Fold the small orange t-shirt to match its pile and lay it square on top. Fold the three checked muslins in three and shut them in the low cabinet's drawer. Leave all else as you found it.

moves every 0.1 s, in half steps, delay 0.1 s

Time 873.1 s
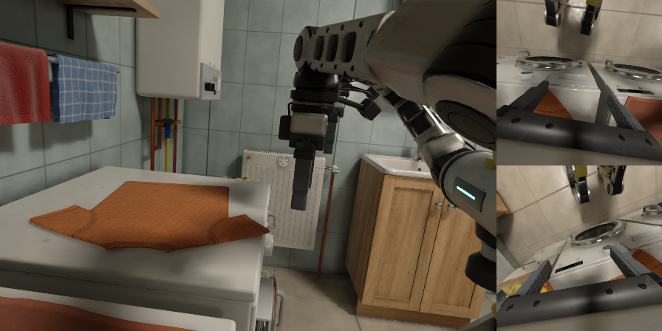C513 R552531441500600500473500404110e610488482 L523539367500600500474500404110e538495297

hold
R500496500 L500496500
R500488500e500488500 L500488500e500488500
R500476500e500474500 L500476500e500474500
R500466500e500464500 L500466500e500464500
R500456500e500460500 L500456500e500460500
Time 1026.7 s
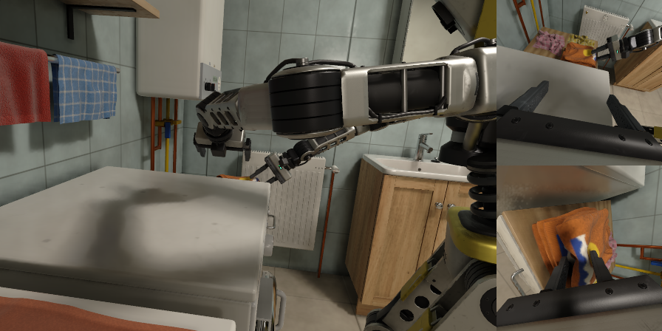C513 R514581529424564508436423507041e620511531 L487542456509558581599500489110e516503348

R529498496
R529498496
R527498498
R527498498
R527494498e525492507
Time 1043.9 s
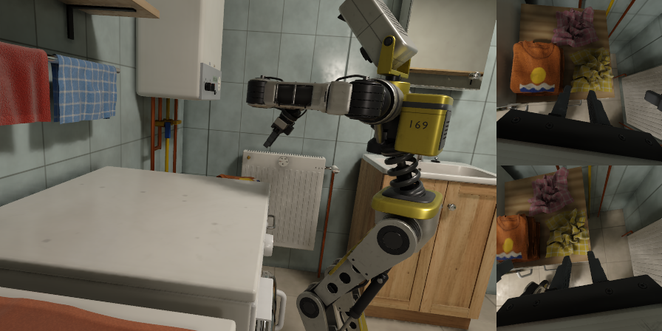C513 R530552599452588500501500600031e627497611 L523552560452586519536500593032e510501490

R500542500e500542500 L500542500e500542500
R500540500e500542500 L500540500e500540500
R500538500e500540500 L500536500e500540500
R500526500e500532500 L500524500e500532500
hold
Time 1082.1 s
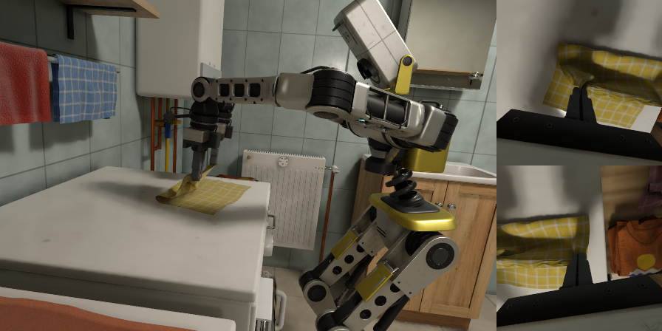C513 R476553485487599502506499600001e529492540 L468554441488599505526499596002e539497404

R479468494503514521500 L459468499507512520500
R479468494503512521500 L459468499507512520500
R482468494503512521500 L460468500506514522500
R482468494503512521500 L462466499506514522500
R480466496504512520500 L462466499507512520500
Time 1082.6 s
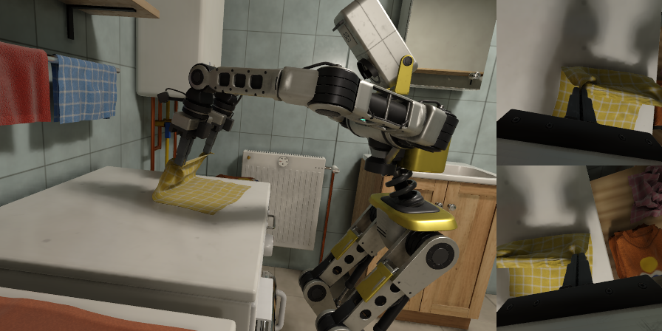C513 R470545484467594507519499598001e531486538 L457545440470594513538500592002e540496403

R478472496504512520500 L460472500507512520500
R467494505504508523500 L456496507508508522500
R456518514507502526500 L452520515511502525500
R452532521507500526500 L450532519511500525500
R452532518507500526500e498510494 L450530519511500525500
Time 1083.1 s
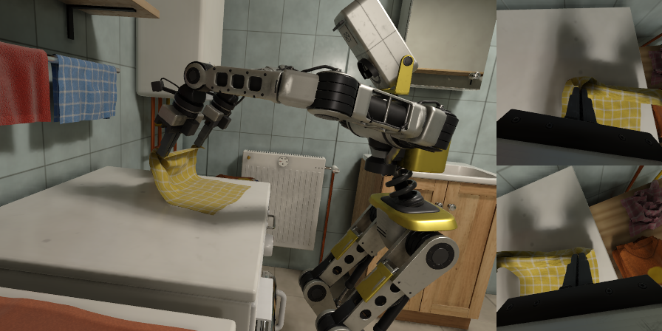C513 R461543485448585514525499597001e531486535 L446543442452585523544501590002e539501403

R452530518507500526500 L450530519511500525500
R458528515506500522500 L456530514510498521500
R493526504501500504500 L491524502504500505500
R529520491497500484500 L528518489494500487500
R547514483495500476500 L547514481489500478500
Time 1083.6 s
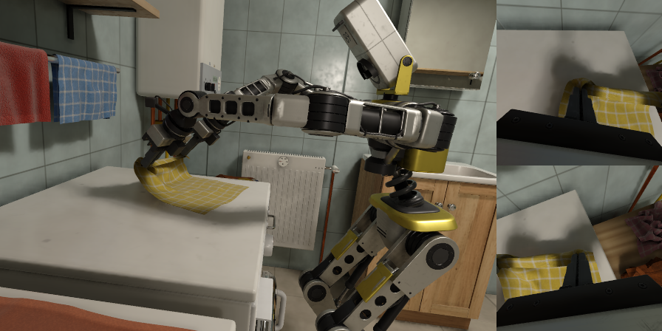C513 R454551488438576517525500597001e530489534 L438551445442577528544500590002e538507404

R545518485493500474500 L547518483487500476500
R535522488493500477500 L536520487489500478500
R526522491494500478500 L528520489490500479500
R525520492496500480500 L523520490491500481500
R523520490496500480500 L522522492490500482500
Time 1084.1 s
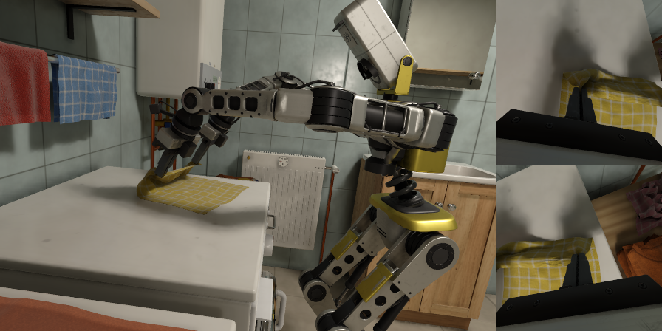C513 R464556484456589512525500597001e530491535 L448556441459589520544500590002e538505404

R522520492496500480500 L523520490490500482500
R523522493496500480500 L522520492491500481500
R523520493494500481500 L522520492491500481500
R522518492496500483500 L522520492491500484500
R512510495498502489500 L513512494494500490500
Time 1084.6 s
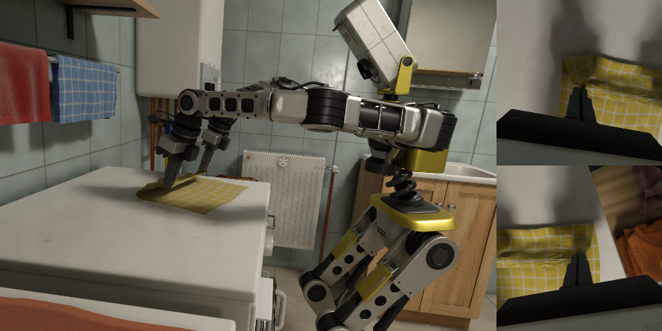C513 R470561482474596507525500597001e528496534 L455562439476596512544500590002e536506409

R506504498499500496500
hold
hold
L500500500
hold
R501506502502502499500 L502504499499498498500
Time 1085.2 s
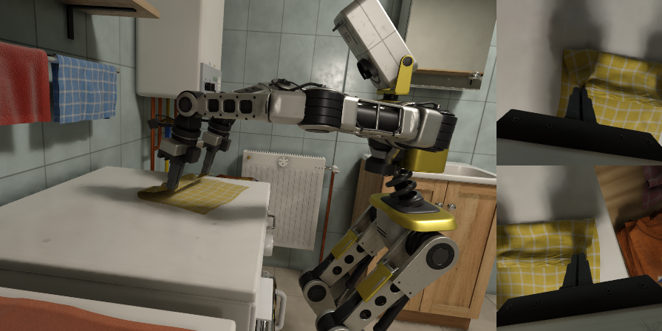C513 R471562481476597506525500597001e528496534 L455562439478597511544500590002e536506410

R506514500499506496500 L506512498497496497500
R509520498498508494500 L509520498498492494500
R510522496498508494500 L510522496498492494500
R510520496499508493500 L509518498499494496500
R504514499 L503514497499496498500
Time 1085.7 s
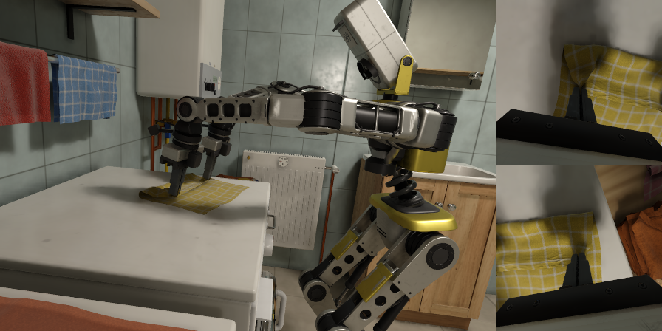C513 R473567481482598507532500595001e528499533 L457567438481598508538500592002e536508410

R500508500500502500500 L502510499
R500508500 L501508502
R501506502500502500510 L500508497500498500510
R503504503500500500506 L499508496500498497505
R501502504500500500500 L499502496
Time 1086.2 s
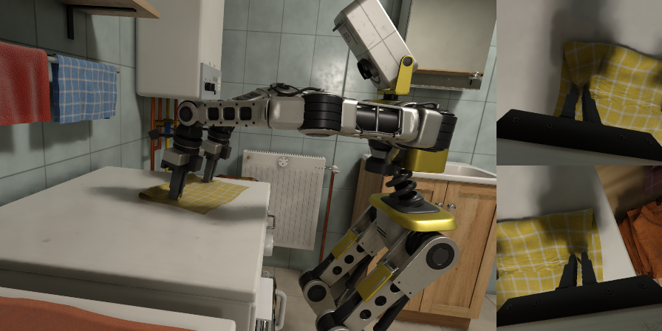C513 R474569481481598507532500595005e528500533 L457569437481598507537500593012e536509410

R501500504500500500505 L499498498500502500497
R502500506500500500509 L498500494500500500509
R502500506 L498502494500500500500
R502500506500500500505 L499500496500500500505
R501500504 L498500494
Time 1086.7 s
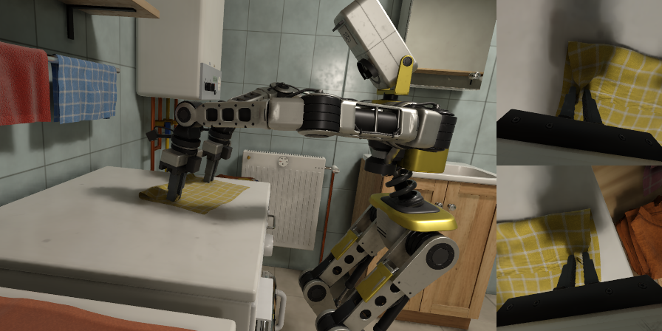C513 R474569483481598507532500595019e528499535 L457569436482598507538500593019e536509410

R501500504500500500505 L498500494500500500505
R502500506 L499500496
R502500506500500500504 L499500496500500500504
R501500504 L498500494
R501500504500500500505 L498500494500500500505
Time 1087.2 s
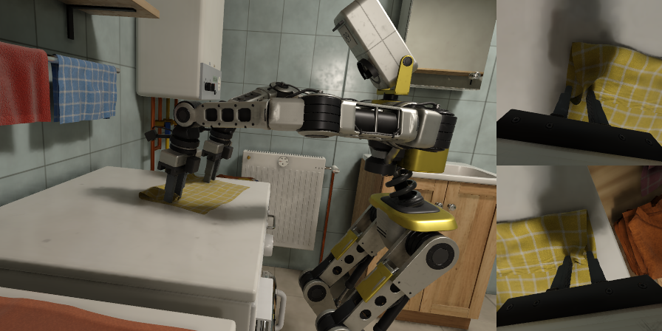C513 R475569484481598507532500595033e528499536 L456569435482598507538500593033e535509410

R502500506 L498500494
R502500506500500500505 L499500496500500500505
R501500504 L499500496
R501500504 L499500496
hold
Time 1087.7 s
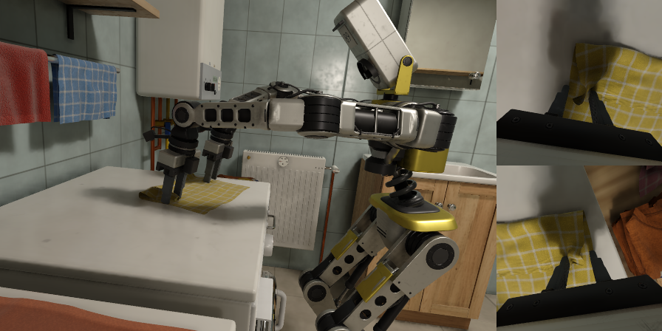C513 R475569485481598507532500595038e528498538 L456569434482598508538500593038e535509410

hold
hold
R500488500 L499488498
R502476499 L497476497
R503470500 L499470498
R504470502499500498497 L503470497500500500497
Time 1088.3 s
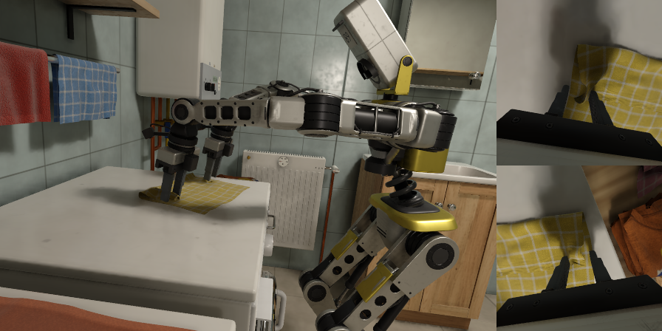C513 R475565485481598507532500595038e528496538 L456565433482598507538500593038e535507411

R516464497499500496500 L515464493499500498500
R529458491499500493500 L526456488498500494500
R535454488498500491500 L532454485496500493500
R535454491498500491497 L534454484495500491497e514462480
R535454488498500491500 L534454484496500490500
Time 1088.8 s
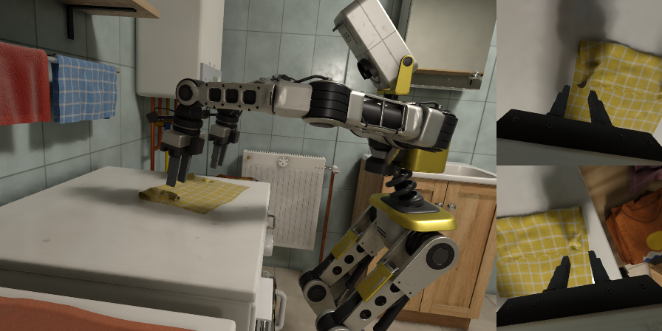C513 R481554484486599505532500595032e530490540 L461554430485599505538501593032e538500405

R533458490496500493500 L531458487498500491500
R520474493498500494500 L519474491
R507492499
hold
L500502500
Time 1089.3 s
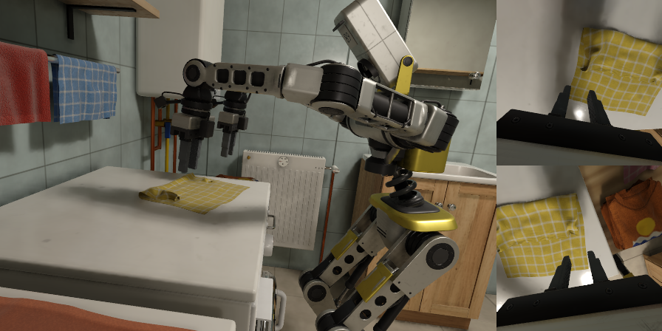C513 R487547482491600504532500595032e531487541 L467547428490599504538500593032e540496402

R502502499500500503500 L502502499
R507510496502500511500 L505510496504500510500
R512518492507500520500 L510520494510502521500
R518520490509498526500e510474494 L515522493512502526500
R518522490509498529497 L516520494512502526497
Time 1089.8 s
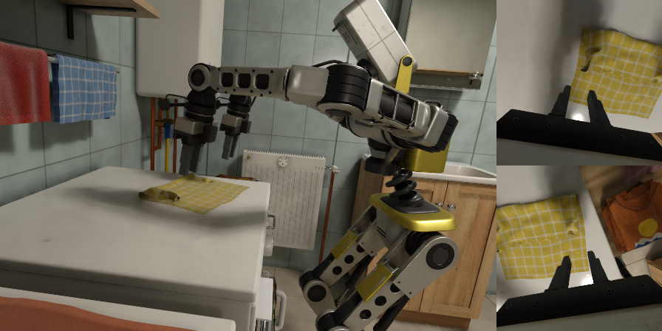C513 R489550481480598507532500595032e532484541 L468550427480598508538500592032e546497391

R516520491508500527500 L515520495511502525500
R516520491508500525500 L513522494511502525500
R518520490509500526500 L515522493513502524500
R518520490508500527500 L516520494514502525496
R518520490508498527500 L516518494512502526500
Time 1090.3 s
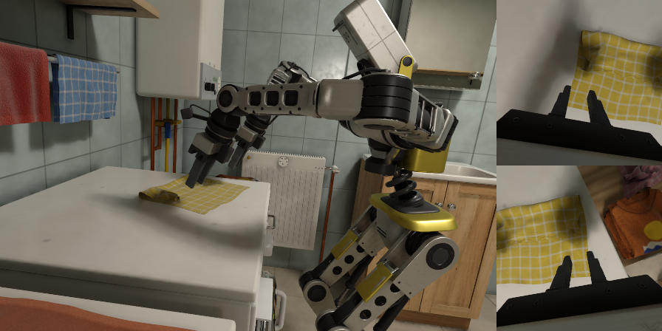C513 R494556478456589514531500595029e534480535 L472556425458589519540500592032e557502376

R518518493509498526500 L515520493511504525500
R518518490509500526500 L515520493511504525500
R519518489509500526497 L515520493511502525500
R519518491509500526500 L516518494512502526500
R518518493508500525500e506514455 L515518495511502525500
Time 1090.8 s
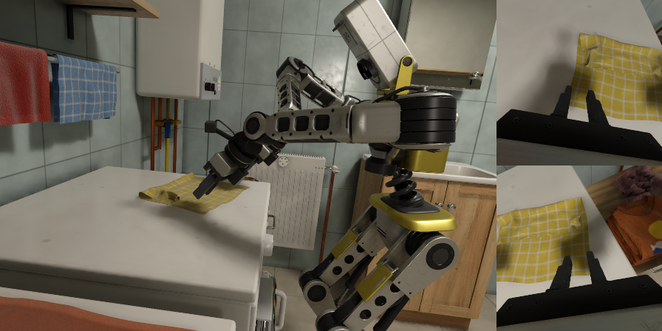C513 R499561476435573521530500595026e537479522 L476561424439574529542500591028e569508366

R510518494506500516500e496524474 L510518496507502515500
R503520497e489526494 L504518499
R500518500e489524502 L500518500
R500516500e488522505 L499518498
R500510500 L500512500
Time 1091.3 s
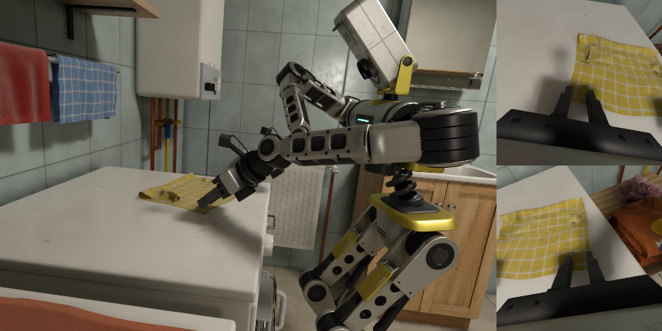C513 R500566475428566523530500595026e535485519 L478566423432566533543500590028e572512364

R500504500
hold
hold
R502506499e495510504 L500502503500498500500
R502510499e493518504 L498506504
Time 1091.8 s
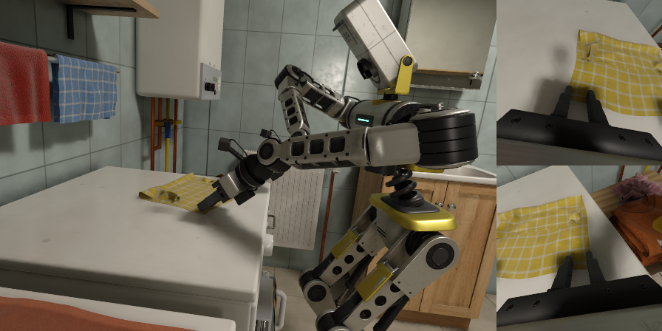C513 R501567475429566523530500595026e534487519 L478567424432566532543500591028e572512365

R500510500e491520505 L500508503
R499506498498500501497e492516507 L500504500498500501495
Re495512504 L501504502
R499504498500500500496 L501504502500500500490
R499504496 L503504503
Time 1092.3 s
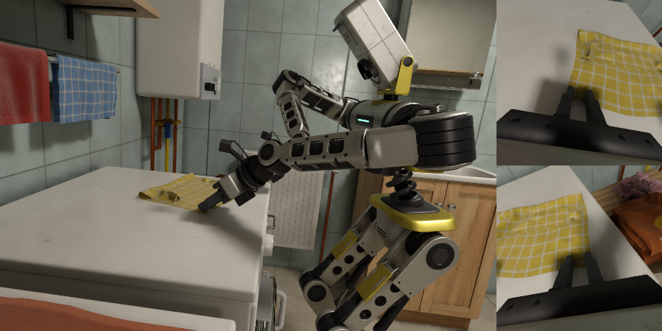C513 R501568474428565523531501595019e533490520 L478568424432566532543501590018e571513365

R499504496500500497496 L503504503502500499497
R499504496 L501504504
R499504496499500498496 L500504503499500498496
R499504496 L501504504
R499504496500500500497 L503504503500500500497
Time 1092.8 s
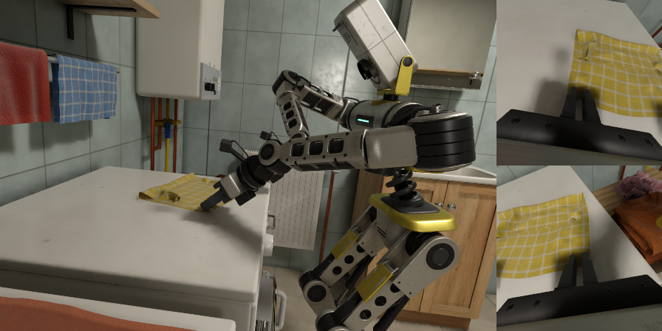C513 R500568473428566523531501595009e533490520 L479568425432566532543500590008e571513365

R499504496 L503504503
R499504496502500499497 L501504502499500498497
L501504504
R499504496 L501504504
R499504496 L503504503
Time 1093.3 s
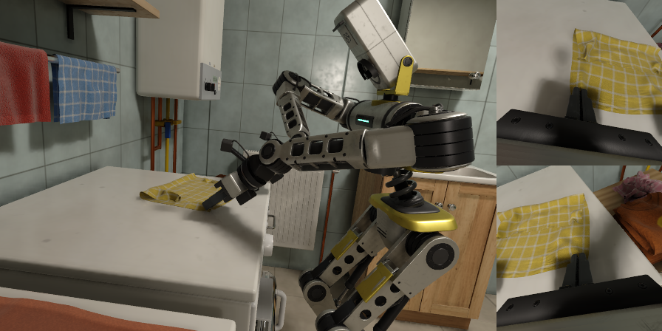C513 R500568472428566523531500595002e533491519 L479568426432566532543501591002e571513365

R499504496 L503504503
hold
hold
hold
R508502506499496498500 L514500504502496499500
R516498512499492498500 L526496509502492499500
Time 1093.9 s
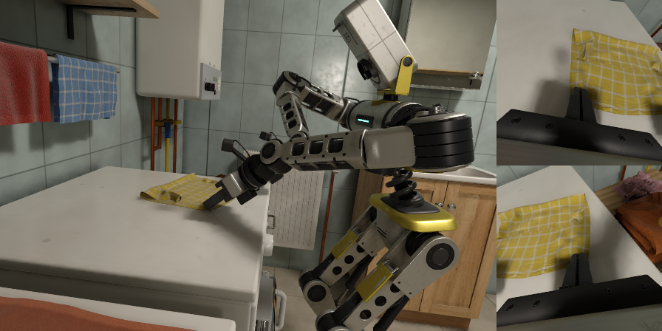C513 R500568472428566523531500595002e533491519 L480568426432566531542501591002e572513365

R520494514499490498500 L532494509500490500500
R519492515499490498500 L529492509500490500500
R519492515502490499500 L529492509502490499500e509496495
R519492515502492499500 L531494508502490499500
R520494514500492497500 L536494508499490498500
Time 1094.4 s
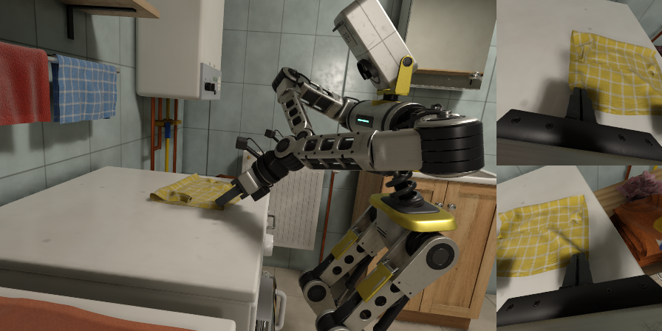C513 R505566476427567516522500598002e533487524 L488566429429566526534499594002e575514363

R522496516499492496500 L542496509499488496500
R522496516499492496500 L543496510499488496500
R522496516499492496500 L545498509499488496500
R523498514499490496500 L545498509499488496500
R520496514499492496500 L541496507498488494500
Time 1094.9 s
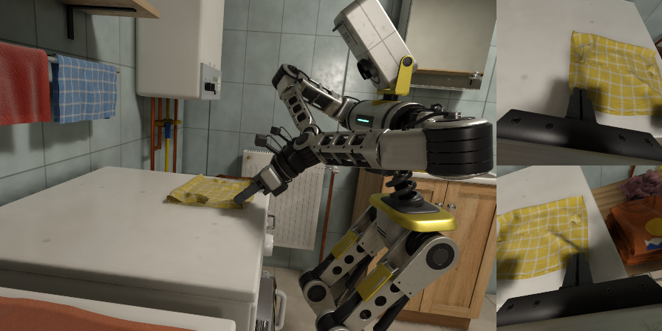C513 R511565480429569510514500599002e533484531 L500565431429569517523499597002e577515362

R509488508499496490500 L521488506496492490500
R497480503500498484500 L501480504497496484500
R491476502498500483500e506480534 L491478502498498483500e478472511
R491476502497500481500 L490476501497498481500
R493476501497500481500 L490474501496498483500
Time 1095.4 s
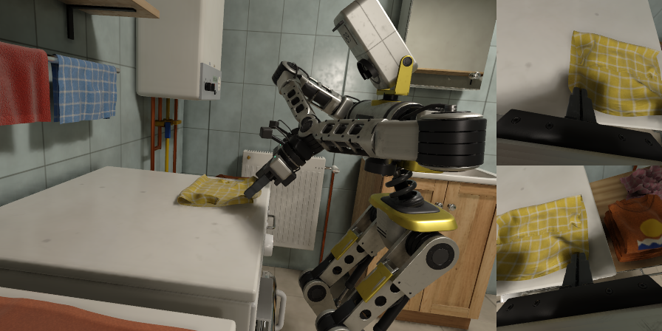C513 R512560482438578506511500599002e534480539 L502560432438578511517499599002e572510364

R493476501498500483500 L491476502497500484500
L496486501499500490500
R499496498
hold
hold
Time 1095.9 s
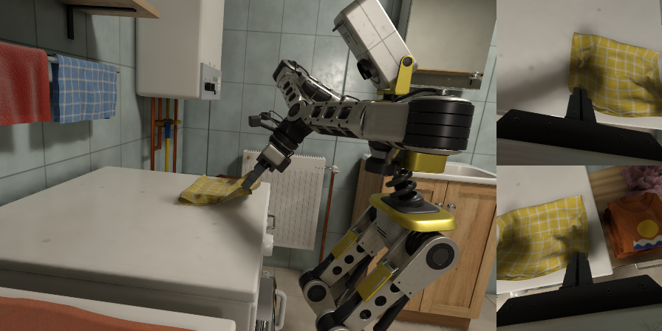C513 R511556482444583506511500599002e534479543 L501556433445583510517499599002e570507366

hold
R498498501499500498500 L497500500499500498500
R484490503499500490500 L487496501498500491500
R470480505498498483500 L477490501496500483500
R464476507497498479500 L472486501496500480500
R464476507497498479500 L472486501497498479500
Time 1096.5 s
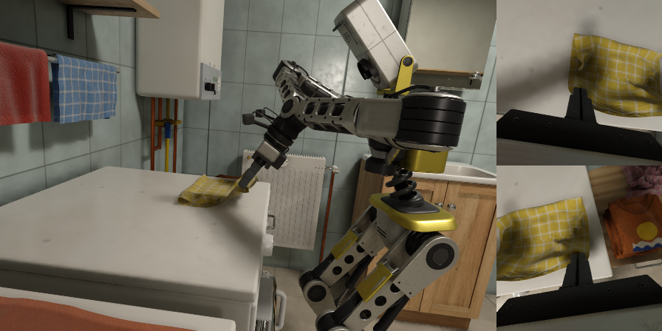C513 R506554482452587505510500599002e534480548 L498555433452587508517500599002e564505370

R466476506499498480500 L473486500496498477500
R466478506499498480500 L474488501494500478500
R466488506499500480500 L474494504496500483500
R467500505498500483500 L474500504497500484500
R466506503500500484500 L474504501498500483500
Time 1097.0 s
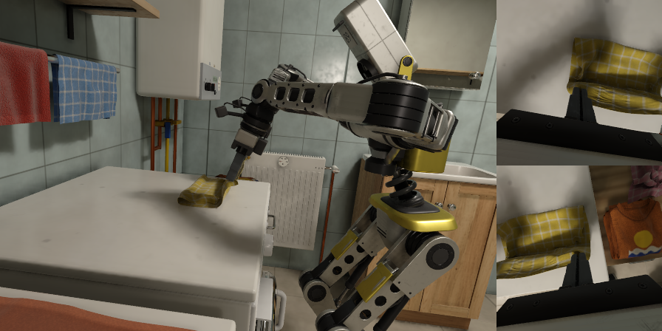C513 R496549484471596502509500600002e533483551 L490552433471596505516500599002e555502378

R466504503500500484500 L474504501497500484500
R466504503498500483500 L476504503497500484500
R467504505497500484500 L476504503497500484500
R467506505498500486500 L473502502497500484500
R466506503498500486500 L473502502497500484500
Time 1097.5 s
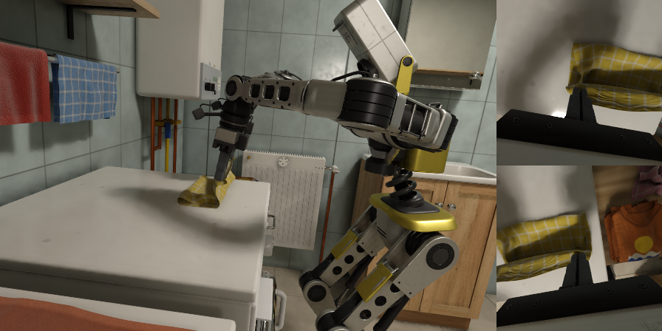C513 R488550485484599501509500600002e530489547 L484553434485599503516500599002e547502388

R469514503499500487500 L476510503497500487500
R471522504499500490500 L476516503496500490500
R471526504499500490500 L476520503498500491500
R470526502499500490500 L476520503498500491500
R470526505499500490500 L474518501498500491500
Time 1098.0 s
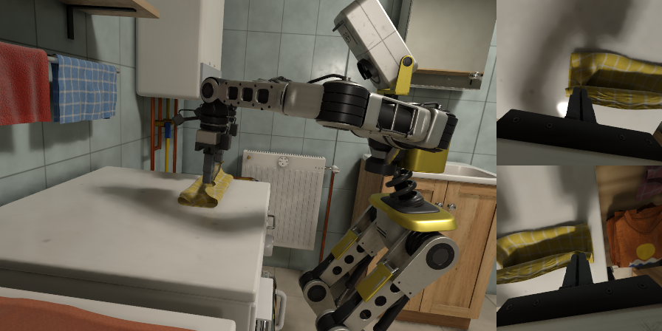C513 R479555486496600500509500600002e528497540 L477557435496600500516500599002e540504399

R470524505501500492500 L476518503498500491500
R470524502501500492500 L476518503498500491500
R473524502499500493500 L477518501498500491500
R484516503499500496500 L486512502
hold
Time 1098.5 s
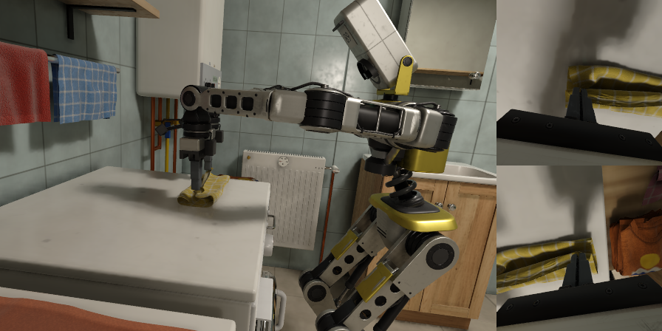C513 R472562487505600499509500600002e528504529 L470562436505600499517500599002e535507411

hold
hold
hold
hold
R497500503502500499506 L496500495502498499507
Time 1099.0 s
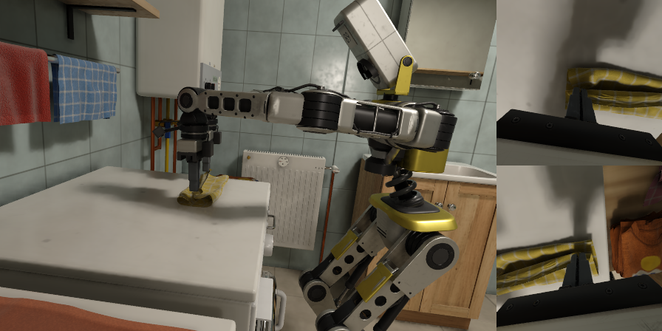C513 R472562487505600499509500600002e528504529 L470562435505600499517501599002e535507411

R497500505502500499512 L495500494502498499512
R497500505 L495500494
R494498508500500500506 L495498494501500502506
R492494507501500504500 L490496495501500504500
R492492507501500507506 L488492495501500507506
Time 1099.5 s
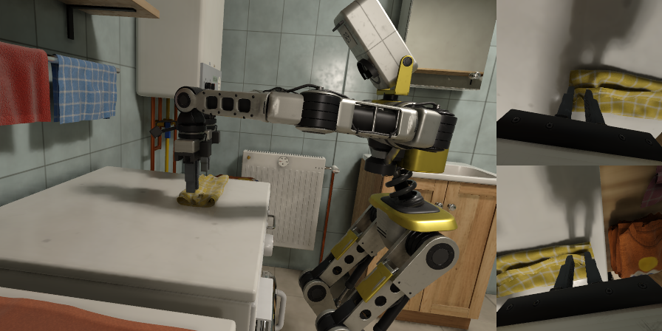C513 R470561489504600500509499600020e528505529 L468561434504600500516499599020e535507412

R491488508501500510500 L489488496501500510500
R491486505501500510500 L490486495501500510500
R497478503501500513500 L495478497502500511500
R506472500500500516500 L503472500502500514500
R511468501500500516500 L507468499503500516500
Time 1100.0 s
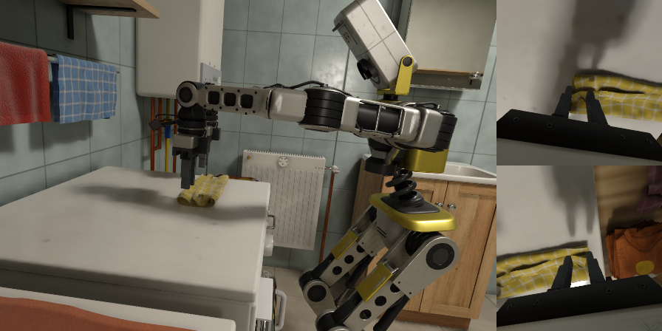C513 R469556490493600501509500600026e528499537 L467556433493600501516500599026e537504406

R513468499502500514500 L507466499503500516500
R511468498502500514500 L506468498503500516500
R511470498502500514500 L504470499502500514500
R507480499501500510500 L504482499502500509500
L501494502
